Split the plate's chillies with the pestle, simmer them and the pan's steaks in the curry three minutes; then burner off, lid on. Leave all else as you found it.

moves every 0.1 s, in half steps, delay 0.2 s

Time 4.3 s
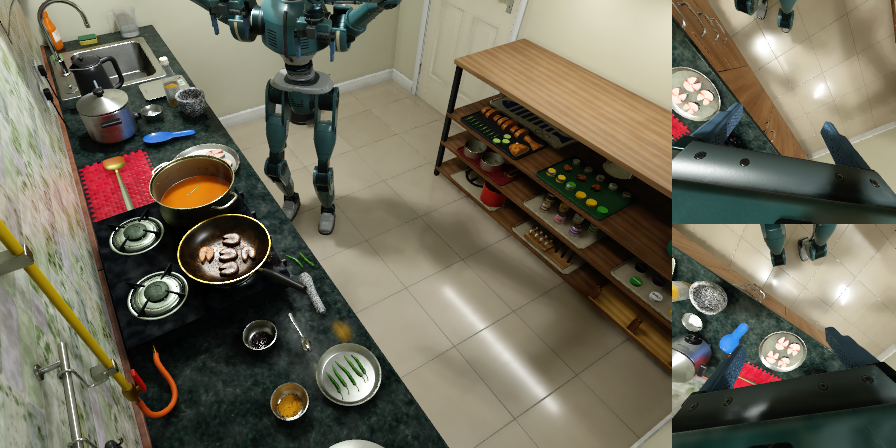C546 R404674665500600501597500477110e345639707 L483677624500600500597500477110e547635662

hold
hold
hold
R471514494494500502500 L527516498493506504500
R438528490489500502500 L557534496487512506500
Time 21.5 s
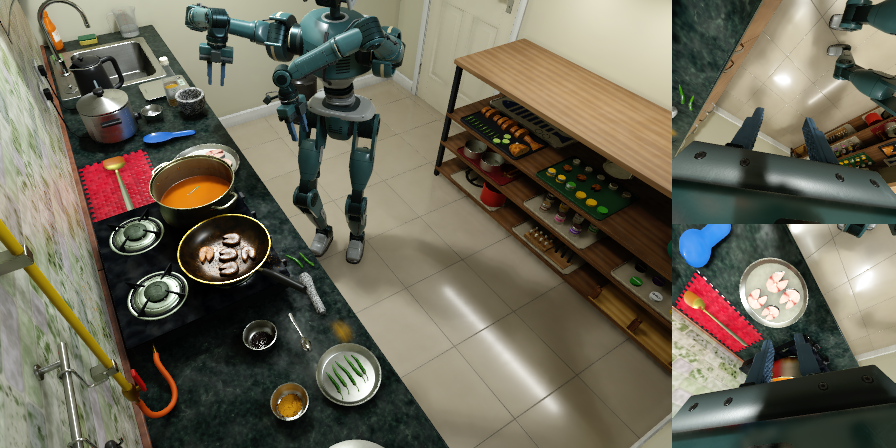C546 R395697612484596479598519510030e371668685 L471727575522597487552500586055e527642588

B523527486
B524529485
B525531484
B526533483
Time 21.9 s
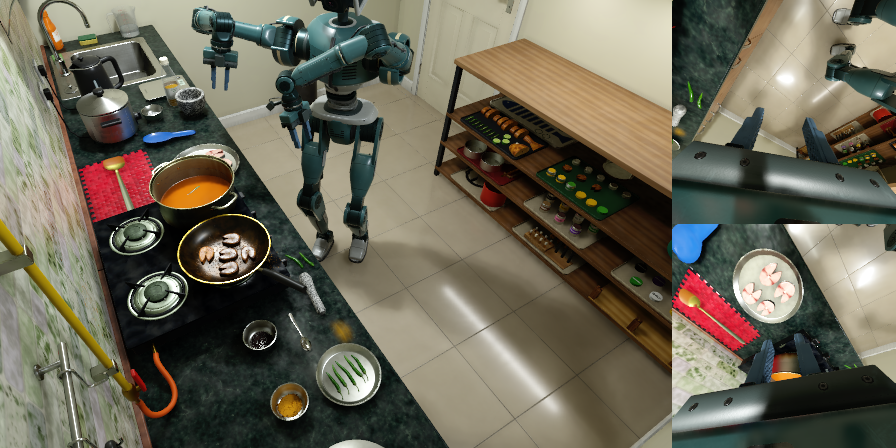C546 R400697604483596480598519506030e379668678 L474727564521597486555500583055e531642574

B528534483
B529535482
B530536481
B531537480
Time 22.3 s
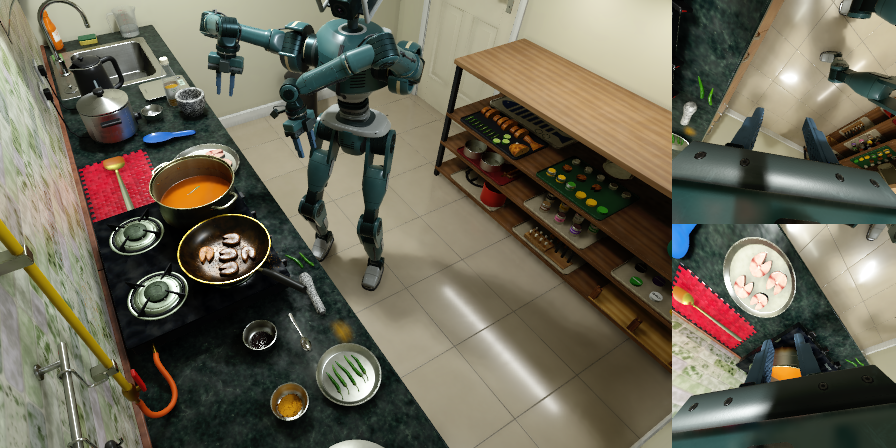C546 R406697594482596481598519501030e389668669 L478727550521597485559500581055e536642557

B532538480
B532539480
B532539480
B533540479
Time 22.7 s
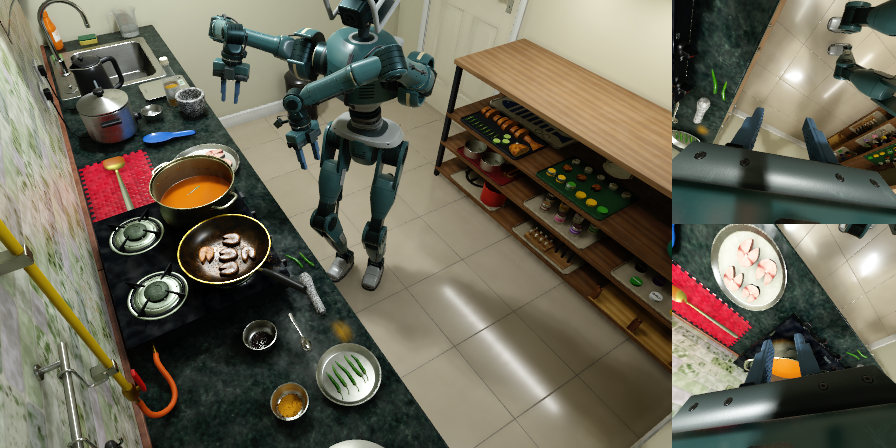C546 R412697582481596482598519495030e400668657 L482727534520597483564500577055e539642537

B533540479
B534541478
B534540479
B533540479
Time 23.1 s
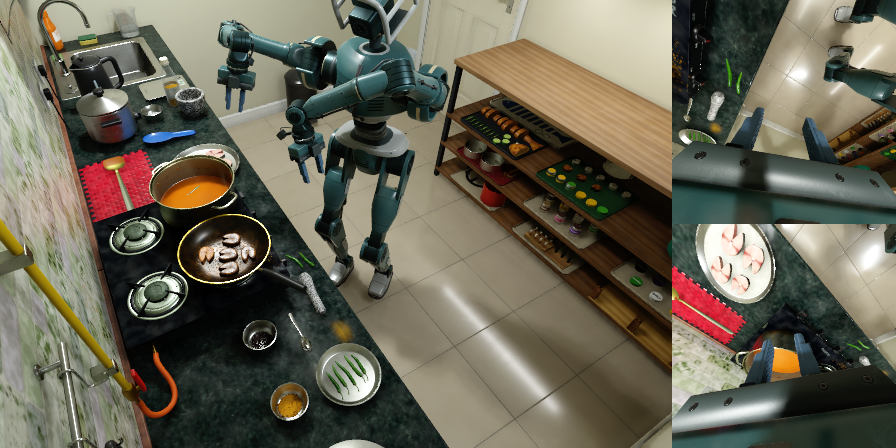C546 R418697569480596483598519489030e410668645 L484727517519597482569500573055e542642516

B533540479
B533540479
B532539480
B531538481
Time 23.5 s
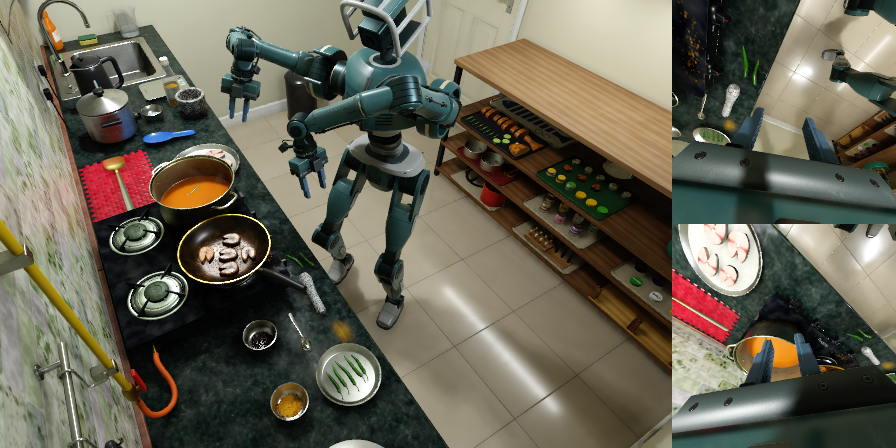C546 R423697556479596485597519483030e420668632 L486727499517597481573500568055e543642494

B531537480
B530536481
B529535481
B527534483
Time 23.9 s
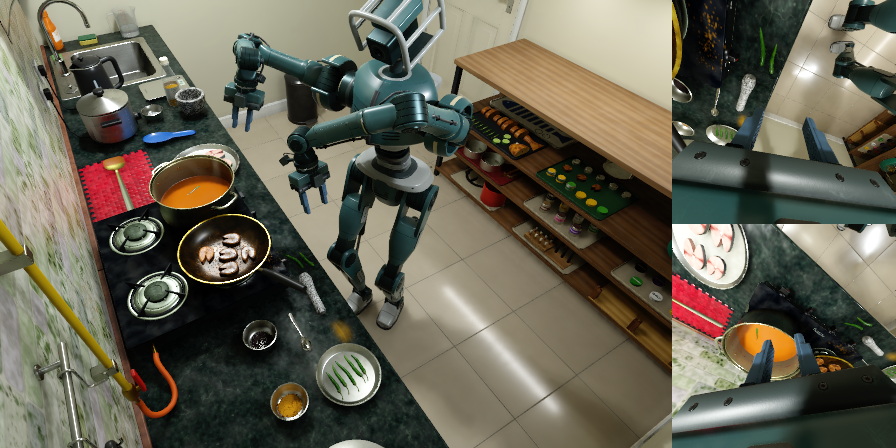C546 R426697543478596486596519477030e428668619 L486727483516597480577500564055e543642475

B527532483
B526531484
B524529485
B522528486
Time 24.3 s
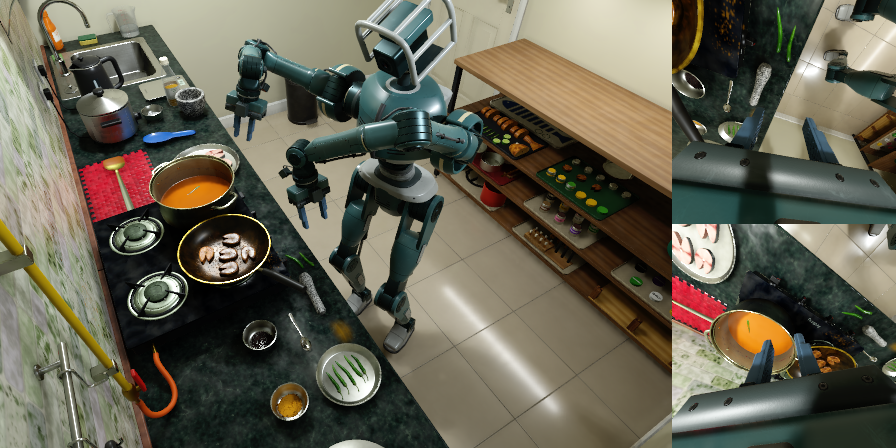C546 R429697531477596487594519472030e435668607 L486727468515597479580500560055e542642458

B521526486
B519524487
B518522489
B516520490
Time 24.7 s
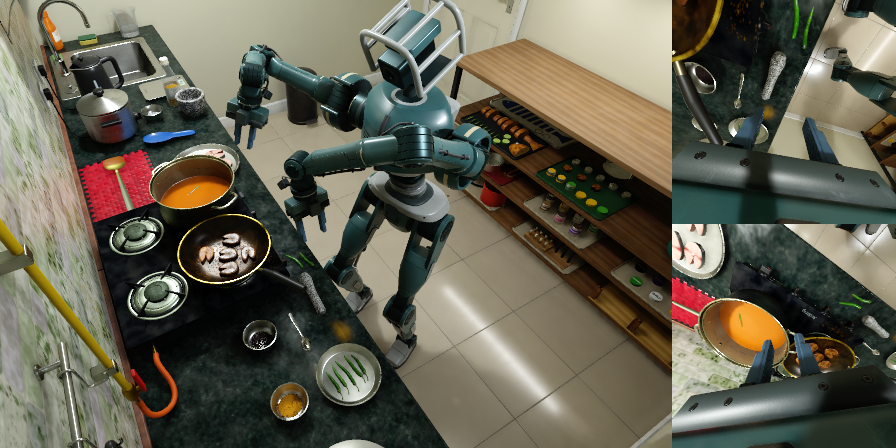C546 R431697522477596488593519468030e440668598 L485727456514597479583500556055e541642444

B514517491
B512515492
B511513493
B509510495
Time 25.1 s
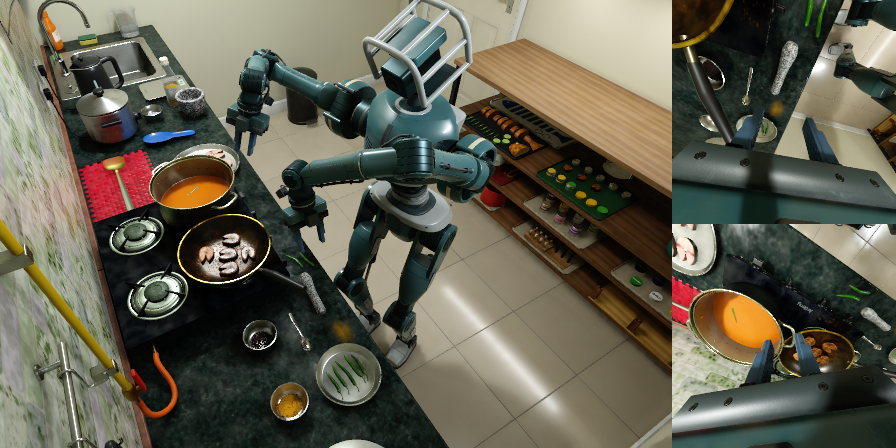C546 R432697515476596489592519465030e443668591 L484727448514597478584500554055e540642435

B506508496
B504506497
B503503498
hold
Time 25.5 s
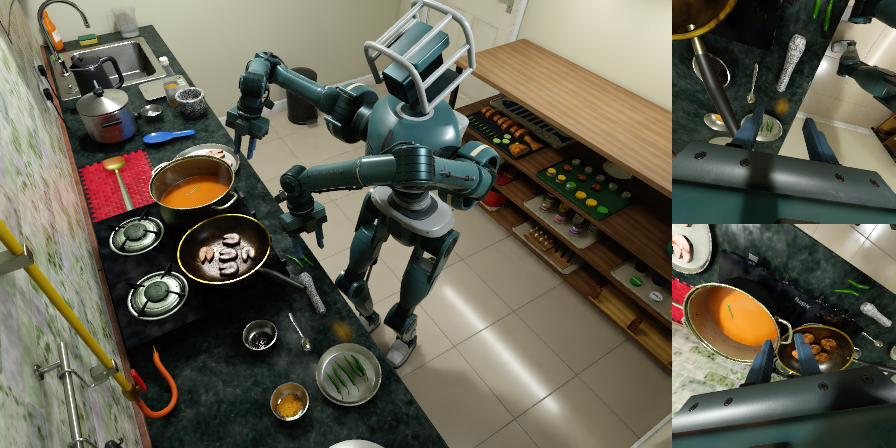C546 R432697511476597489591519464030e444668588 L483727443513597478585500552055e539642430

hold
hold
hold
hold
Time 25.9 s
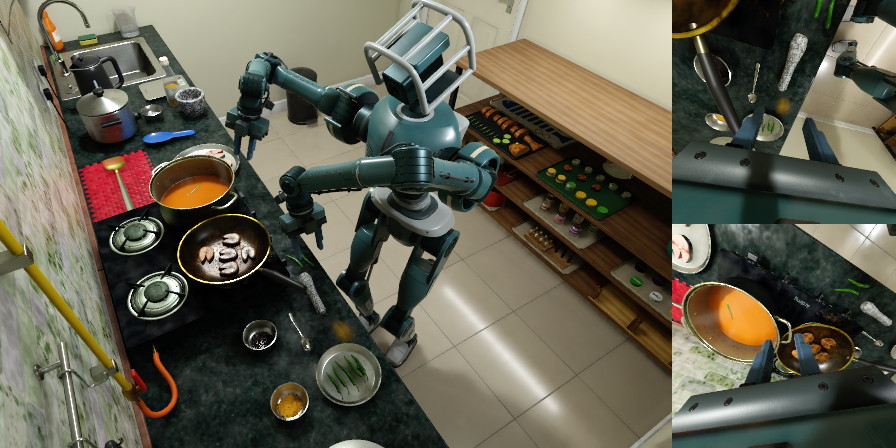C546 R432697511476597489591519464030e444668588 L483727443513597478585500552055e539642430

hold
hold
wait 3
L503532495500504500500
L506566489500508500500
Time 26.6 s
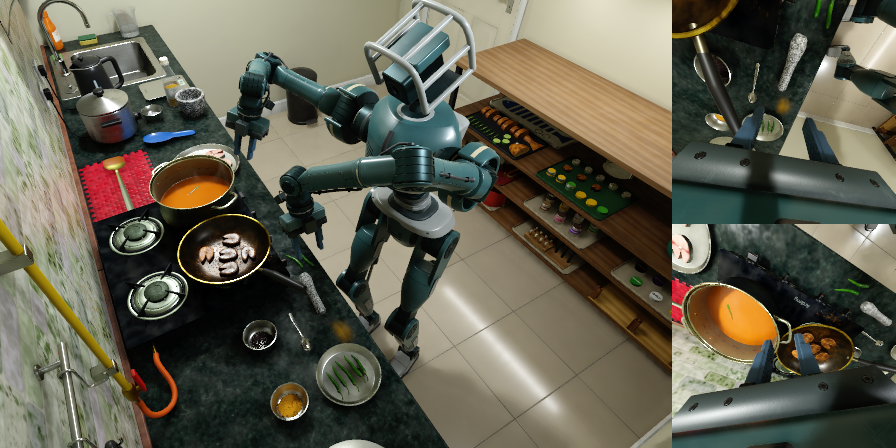C546 R432697511476596489591519464030e444668588 L483727443513597478585500552055e539642430

L509592487500512500500
L508598485500514500500
L508594488500514500500
L506574489500510500500
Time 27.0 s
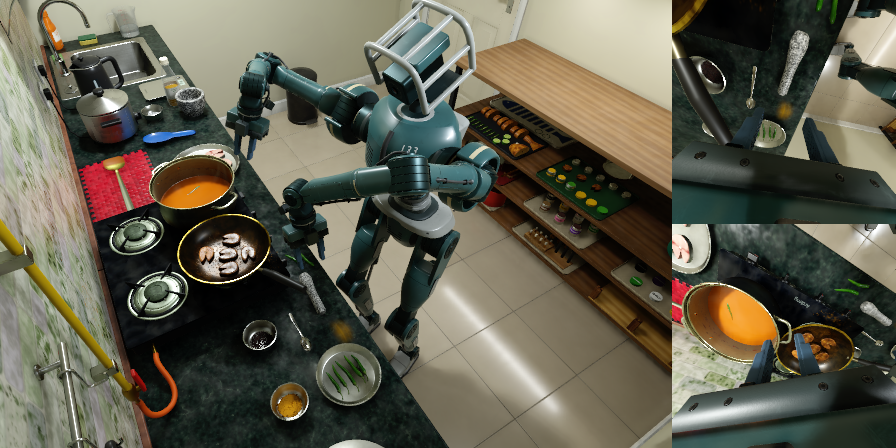C546 R432697511476596489591519464030e444668588 L485741441512597477589500546055e536650427

L503542495500506500500
hold
L500500500
hold
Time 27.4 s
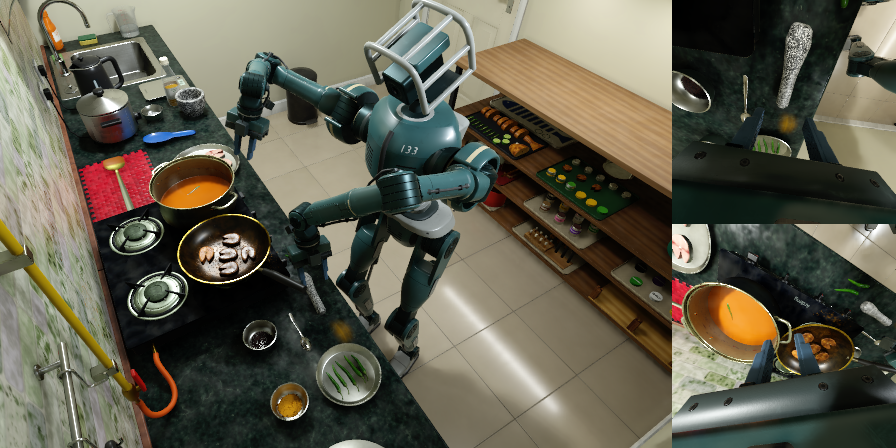C546 R432697511476596489591519464030e444668588 L486755439511597476591500541055e533656426

hold
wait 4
L504522489500500500497e504528478
L509546477500500500496e507548465
L515566466e510566457
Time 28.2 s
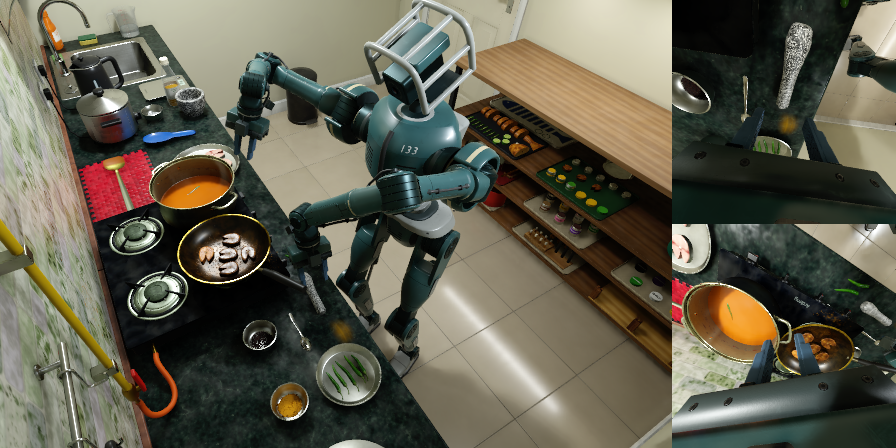C546 R432697511476596489591519464030e444668588 L486755439511597476591500541055e534658424

L517572462498498501497e513574457
L517572467e514578461
L512564477e510564475
L507552483e507546486
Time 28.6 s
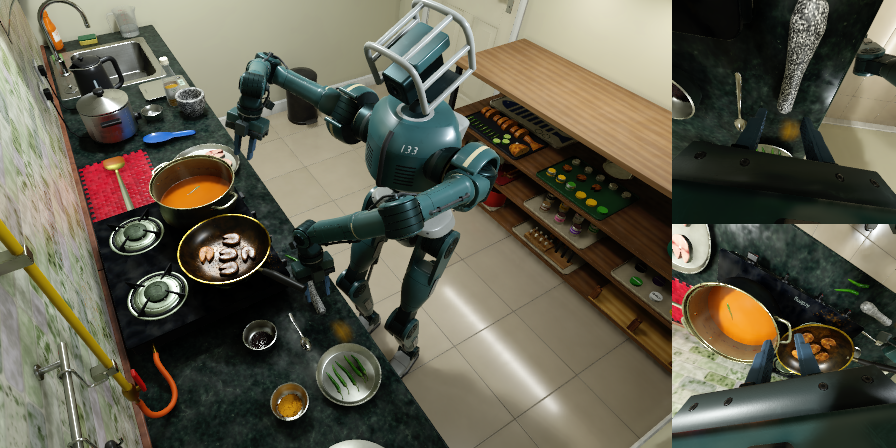C546 R432697511476596489591519464030e444668588 L489769432511597476591500541048e536673415

L505542488e503540492
L505524493
L500508497500500500497
L500500500
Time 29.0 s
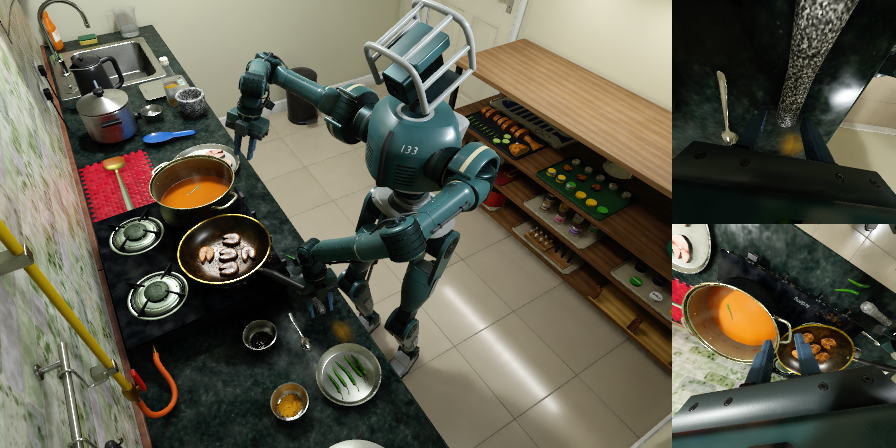C546 R432697511476597489591519464030e444668588 L491779428511597476591500541048e537681413

L498500501500500500497
L500500500
L500500500500500500497
hold
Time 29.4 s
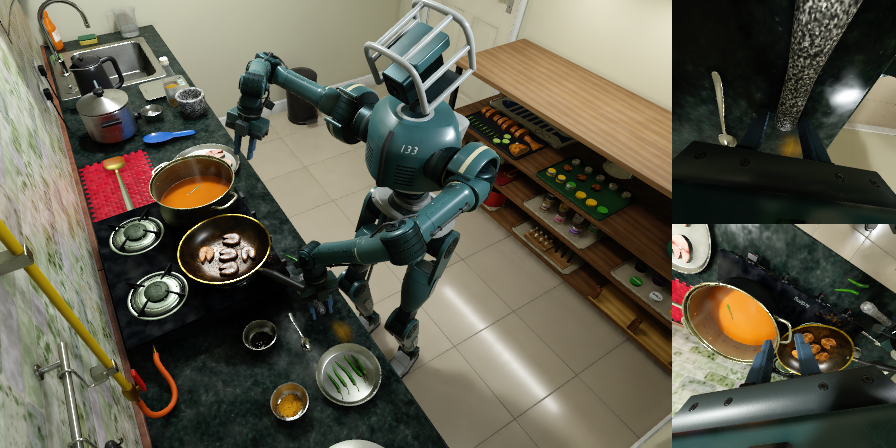C546 R432697511476596489591519464030e444668588 L490780428510597476591500541042e537681413

L500500500500500500497
hold
L500500500500500500497
hold
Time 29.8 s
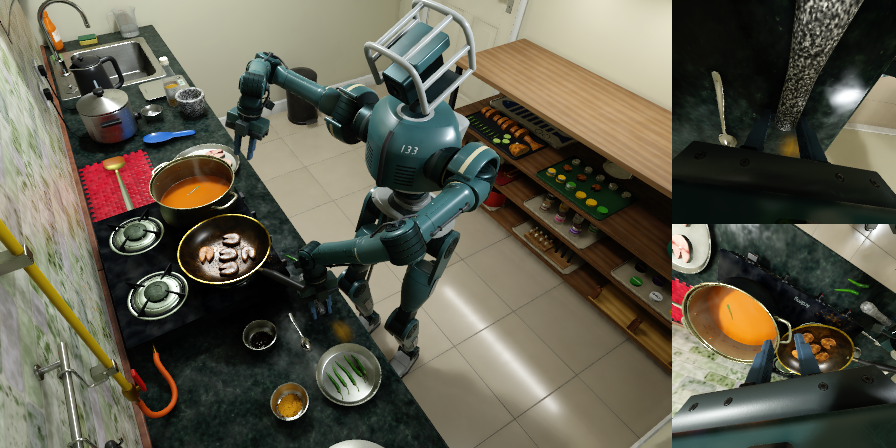C546 R432697511476596489591519464030e444668588 L491780428511597476591500541036e537681413

L500500500500500500497
hold
L500500500500500500497
hold
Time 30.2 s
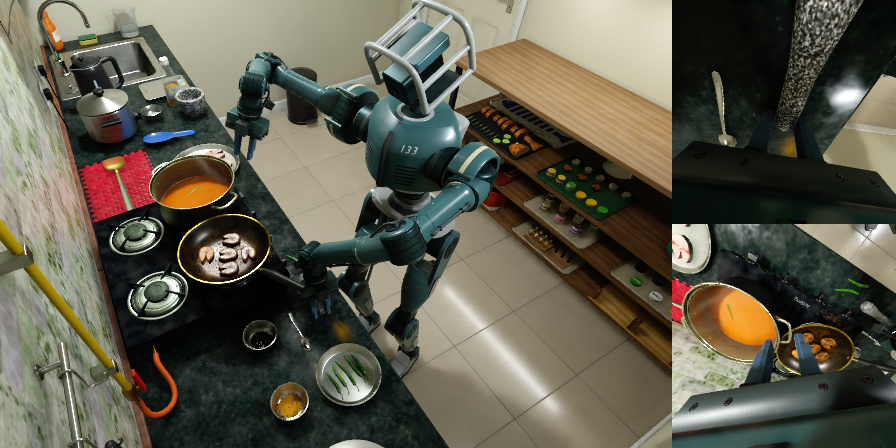C546 R432697511476596489591519464030e444668588 L491780428511597476591500541030e537681413

L500500500500500500497
hold
hold
L500500500500500500496
L500500500500500500508
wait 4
L498474501504500502500
L497448505508500503500
L497430508510500505500
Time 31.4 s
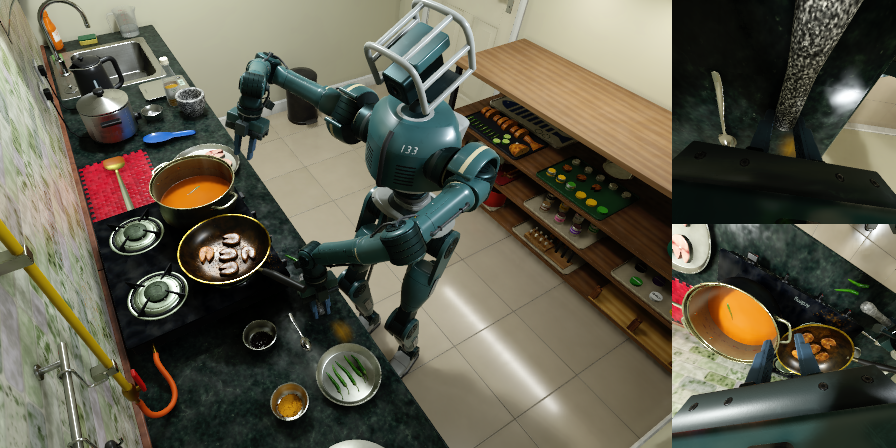C546 R432697511476596489591519464030e444668588 L491779428511597476591500541027e538680412

L495426512510500505500
L491426521511500504500
L488430529511500504500
L483436536511500504500
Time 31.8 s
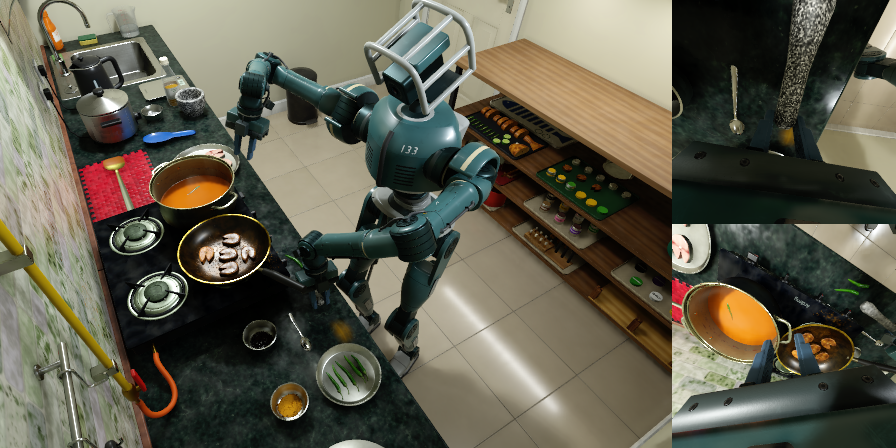C546 R432697511476596489591519464030e444668588 L489765431507598483591500541027e543672409

L480440544512500505500
L477448549512500505500
L476456552511500506500
L477468549511500506500e489488512
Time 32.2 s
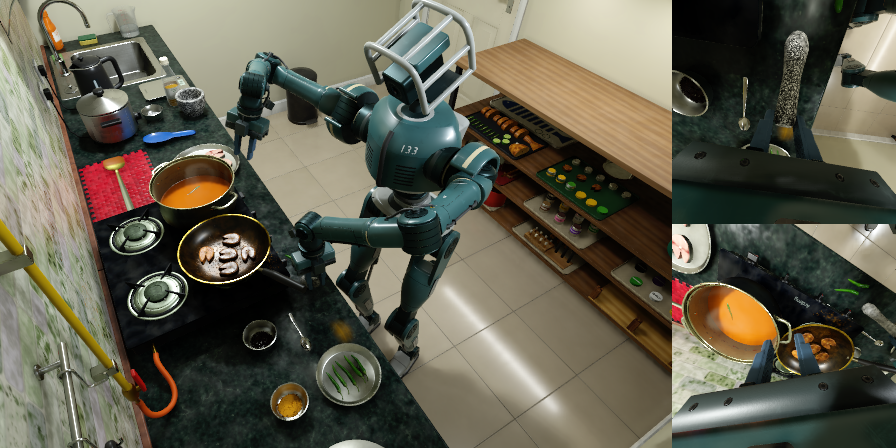C546 R432697511476597489591519464030e444668588 L486751439504600492591500541027e544667410

L483482541511500506500e488496510
L488500523e491506505
L497516508e496510501
L498524501e497510500
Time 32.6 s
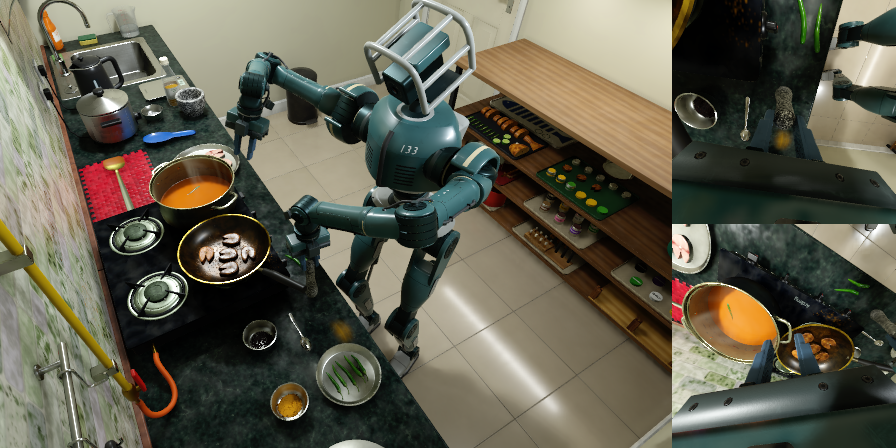C546 R432697511476596489591519464030e444668588 L482746449500600499591500541027e542666412

L501526502502500499500
L503524500
L503518497
L502514496
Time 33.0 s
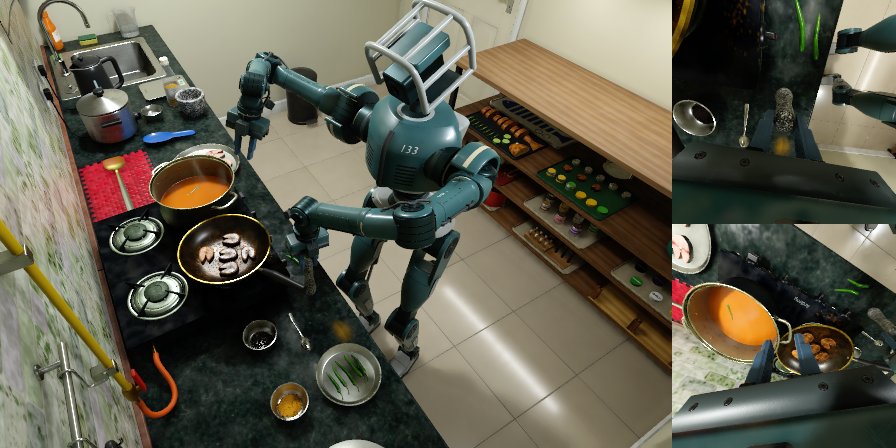C546 R433697511476596489591519464030e444668588 L481749449499600501591500541027e541668412

L503510497
hold
hold
hold
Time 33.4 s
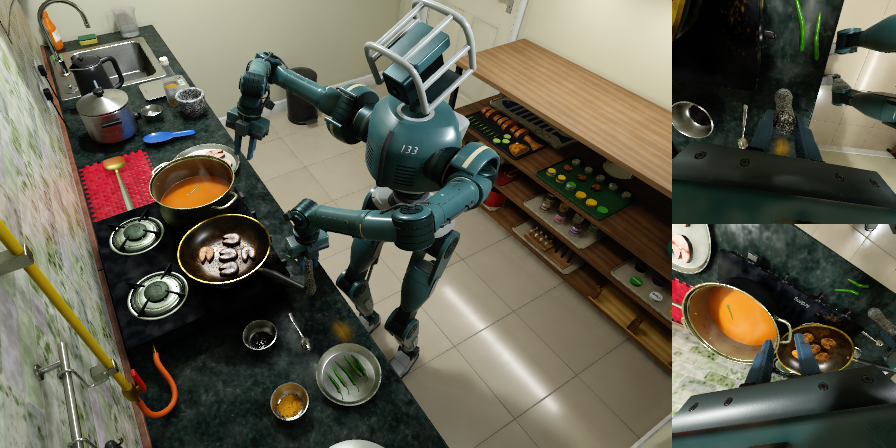C546 R433697511476596489591519464030e444668588 L481750449500600501591500541027e541668412

hold
L503526492
L505544488
L505556490
L505562496
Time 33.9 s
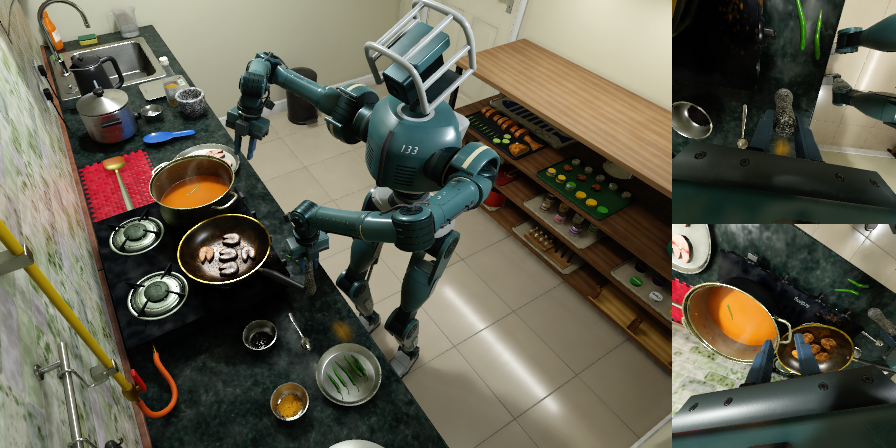C546 R433697511476596489591519464030e444668588 L481753448499600501591500541027e541670412

L503556497
L504548499
L504542499
L503538500
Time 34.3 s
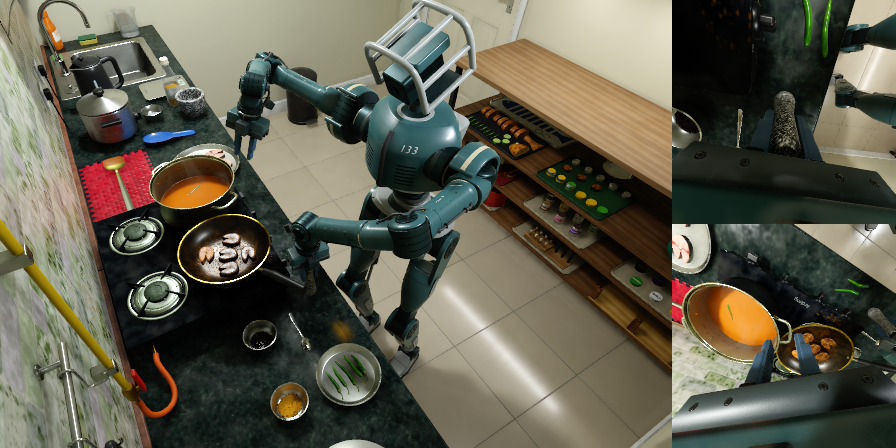C546 R433697511476596489591519464030e444668588 L481762448499600501591500541027e539675412

L502524499
L504518499499500498508
hold
hold
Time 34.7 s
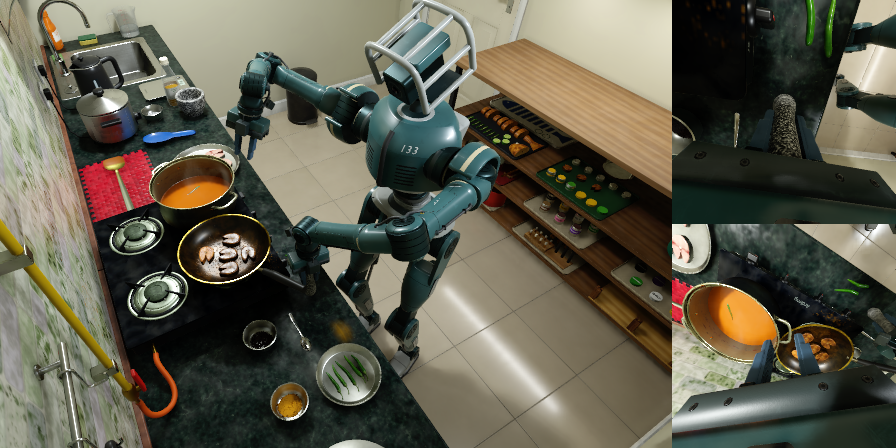C546 R433697511476596489591519464030e444668588 L481765448499600500591500541029e539677412

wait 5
L503514497499500498490
L503510497
L502488499
L502458499
L500422500
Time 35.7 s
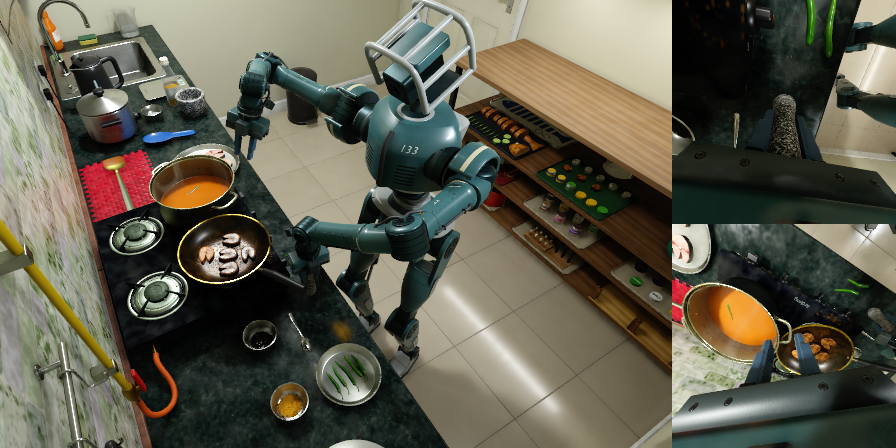C546 R432697511476596489591519464030e444668588 L482765448499600500591500541028e539676412

L501404502501500502500e519444497
L500398500e518444500
L500402500e520448501
L500416500
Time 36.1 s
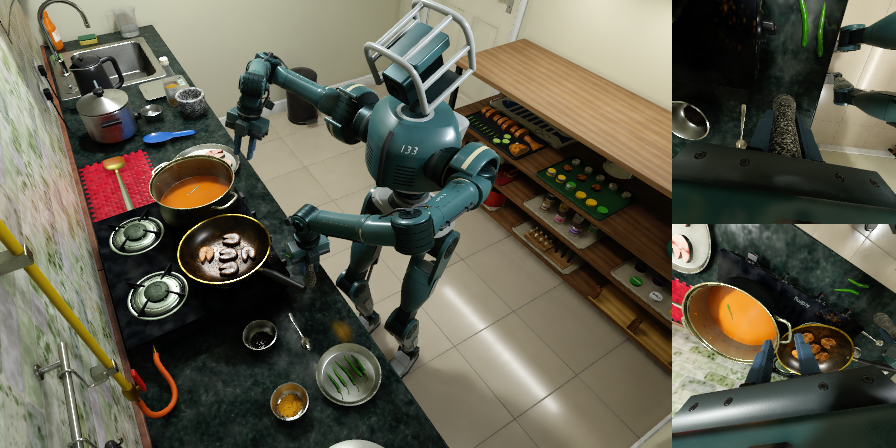C546 R432697511476596489591519464030e444668588 L482748448499600500591501541028e543666411

L500434500
L500464500
hold
hold
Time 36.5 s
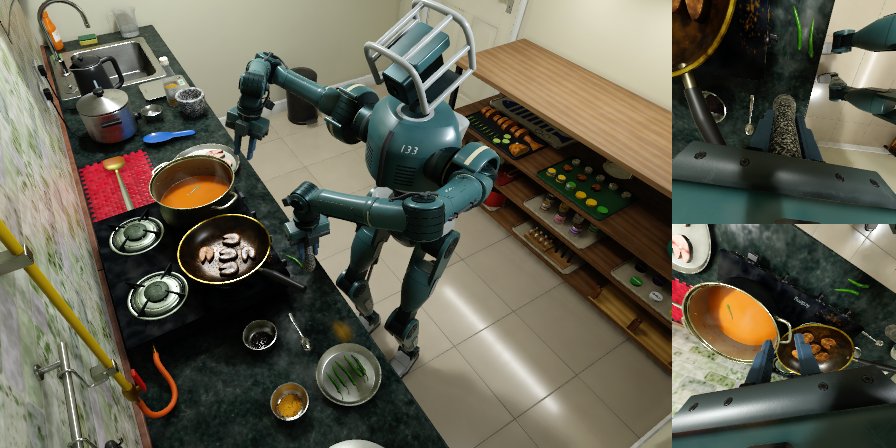C546 R432697511476596489591519464030e444668588 L481732448499600500591501541028e545659412

hold
hold
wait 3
L516498481500492500500
L534496460500484500500
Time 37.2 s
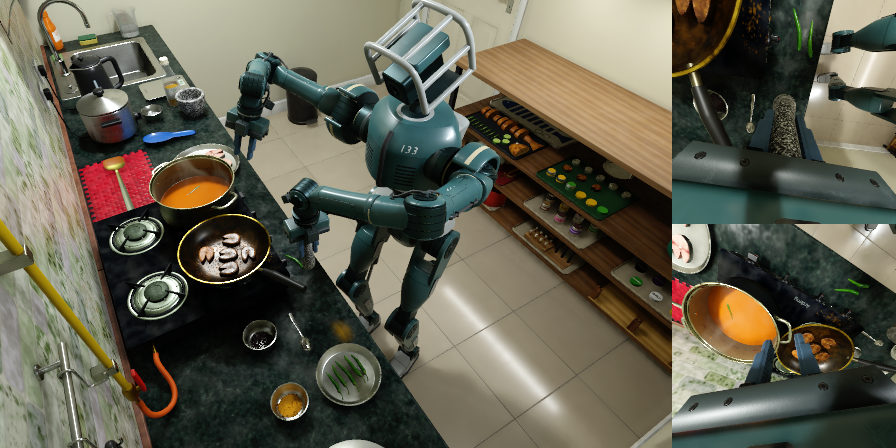C546 R432697511476596489591519464030e444668588 L481732448499600500591501541028e545659412

L548496440500476500500
L556496430500472500500
L561496426500468500500e575490467
L560496429499468498500
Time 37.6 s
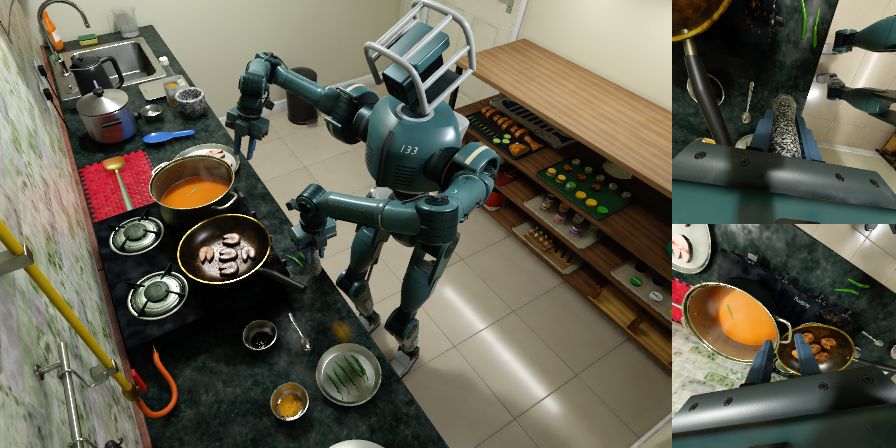C546 R432697511476596489591519464030e444668588 L489732439499600500585501553028e557658405

L560496429499470498500
L559496428502470499500
L561496426502468499500
L559496430499470498500
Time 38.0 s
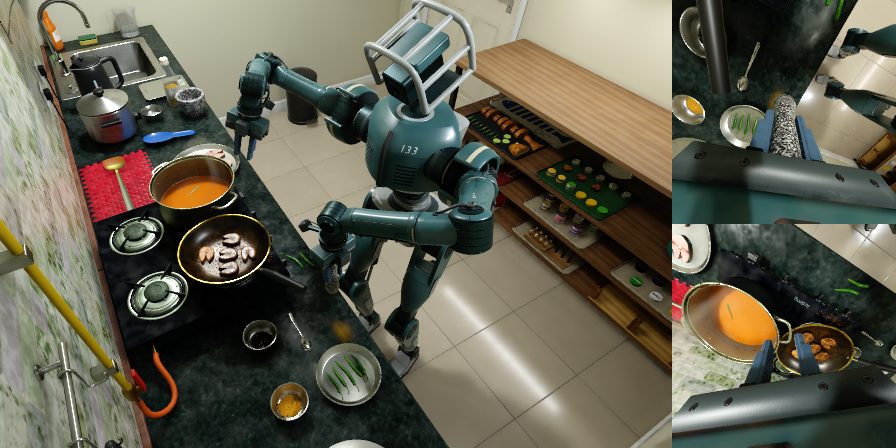C546 R432697511476597489591518464030e444668588 L502731423499600500571500571028e573658399

L550498441499476498500e557500493
L539496453500482500500
L522496473500488500500
hold
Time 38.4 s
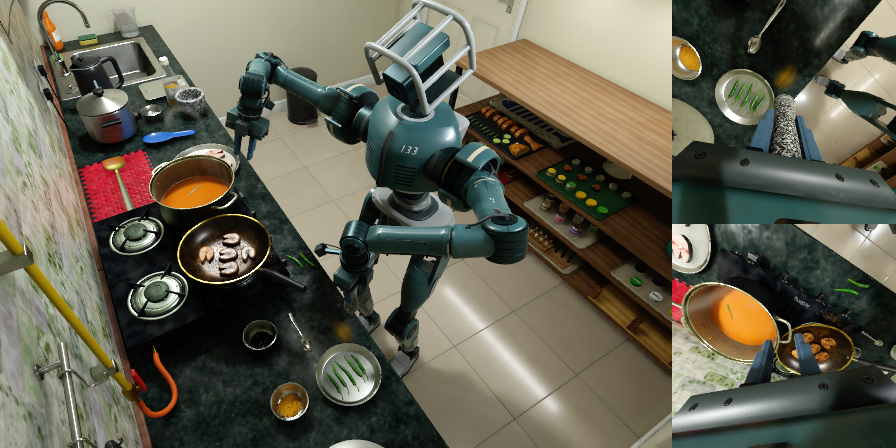C546 R432697511476596489591519464030e444668588 L513731409500600501555500584028e586659396

hold
hold
hold
hold
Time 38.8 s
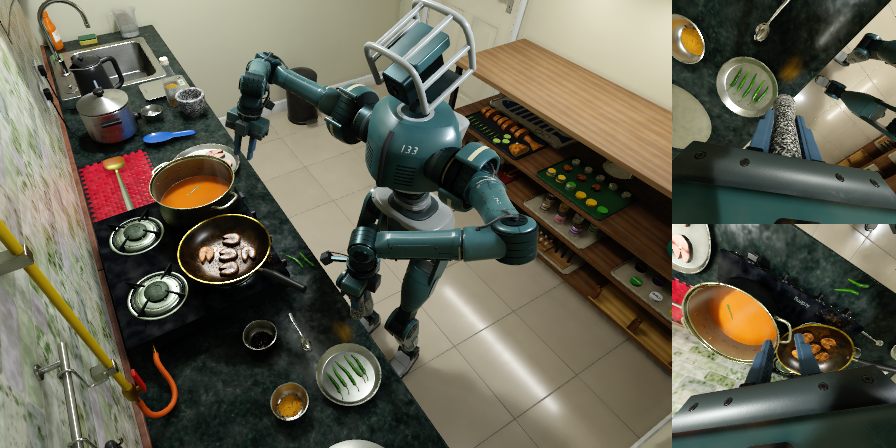C546 R432697511476597489591519464030e444668588 L515731407500600500552500586028e587659396

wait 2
L501524480
L504550459
L508572445
L509580437
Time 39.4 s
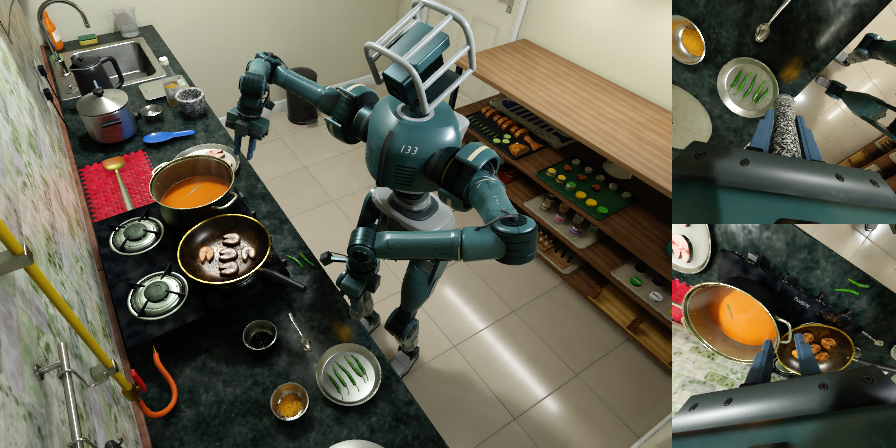C546 R432697511476596489591519464030e444668588 L515734404500600500552500585028e587662395

L510584438
L508580445e491538492
L504570465e486526496
L501558486
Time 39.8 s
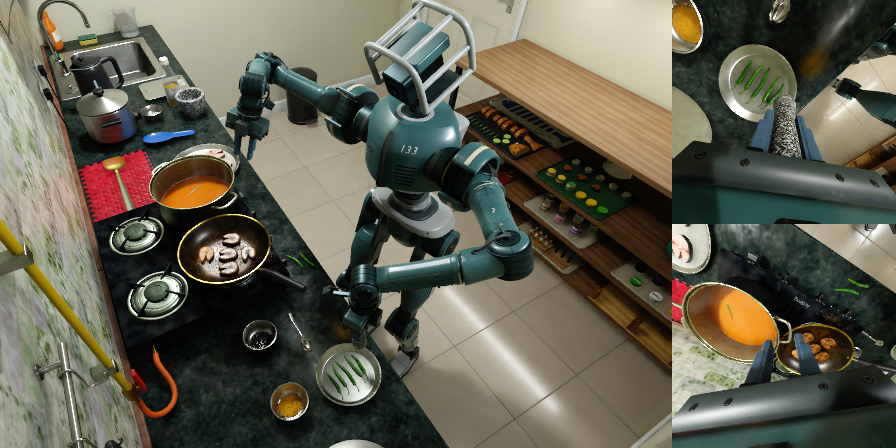C546 R432697511476596489591519464030e444668588 L517752391500600501552499585028e586671393

L499546498
L500538500
L501536502
hold
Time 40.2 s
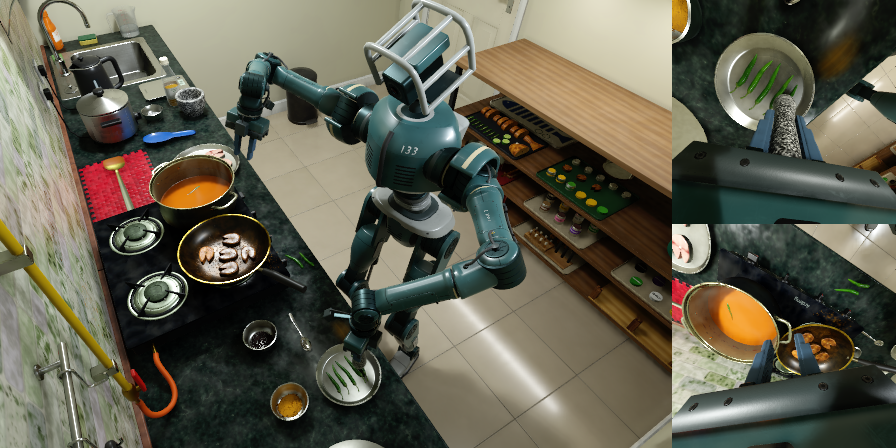C546 R433697511476596489591519464030e444668588 L517762388500600500552500585028e584674393

hold
hold
hold
L504534502
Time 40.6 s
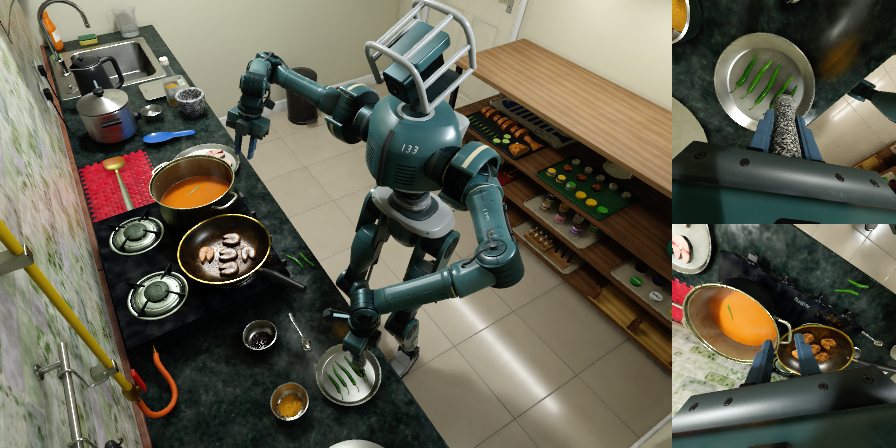C546 R433697512476596489591519464030e444668588 L516762388500600499552500585028e583675393

L504536502
hold
L504532502
L504514502
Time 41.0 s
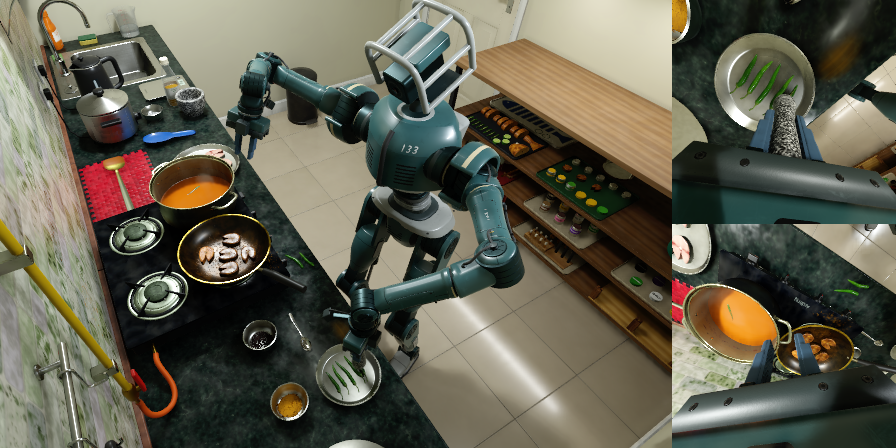C546 R433697512476596489591519464030e444668588 L516762388500600499552501585028e583675393

L504492502
L500476500
L493464498
L479474497
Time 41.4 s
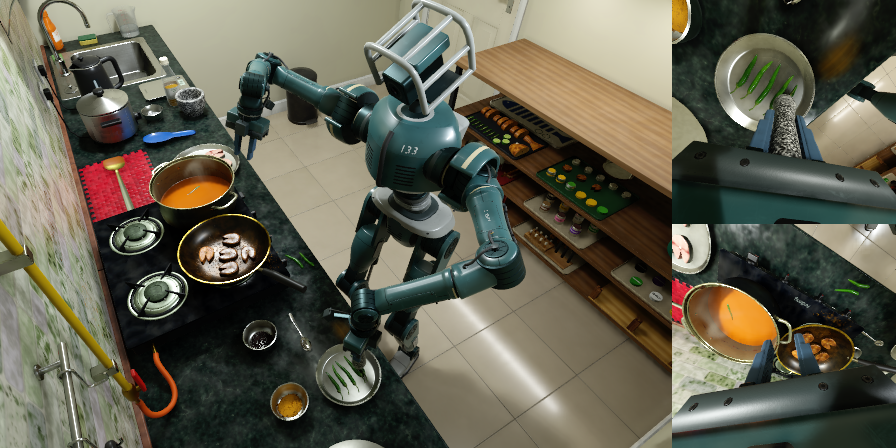C546 R432697511476597489591519464030e444668588 L517761388500600500552500585028e585674393

L470498496
L479526497
L492542497
L500542500
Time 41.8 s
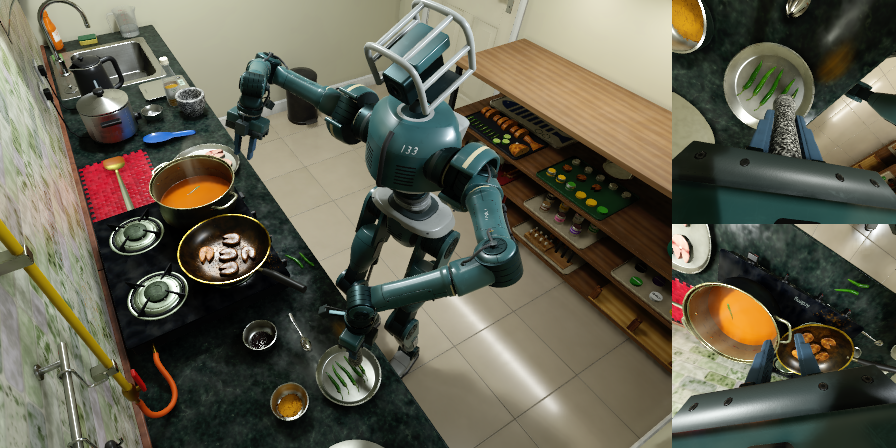C546 R432697511476596489591519464030e444668588 L512759387500600500552500585028e580674393

L504538502
L504538502
L506534500
L506514500
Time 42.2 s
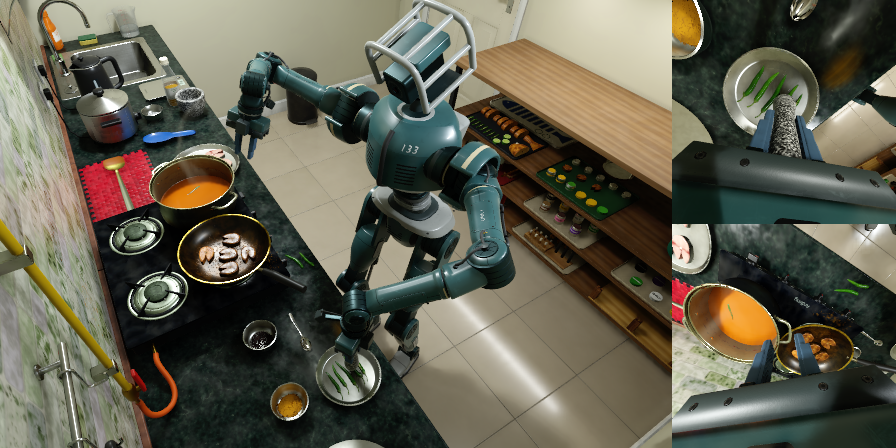C546 R433697512476596489591519464030e444668588 L511762387500600499552501585028e579676393

L504492499e506490500
L502476496
L496464490
L490474477
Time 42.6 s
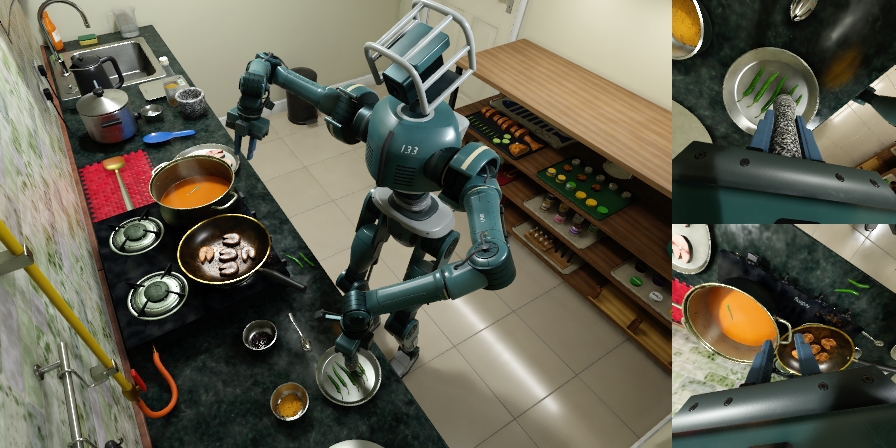C546 R432697511476597489591519464030e444668588 L512761387500600500552500585028e580674393

L487498464
L489528472
L496544490
L500540500
